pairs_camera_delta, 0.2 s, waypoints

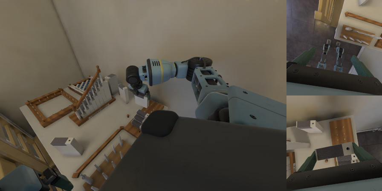R -9 0 654, 21 49 85, 86 31 -39, 100. L -211 244 185, 0 79 61, 53 -52 67, 110. Base. Head -57 38. Camera 608, 0 -79 -62

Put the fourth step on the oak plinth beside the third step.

R: position x=+26 y=+37 z=+2 rotation rx=+0.0 ry=+2.0 rz=+1.0 grip=-10 | L: position x=+0 y=+0 z=+0
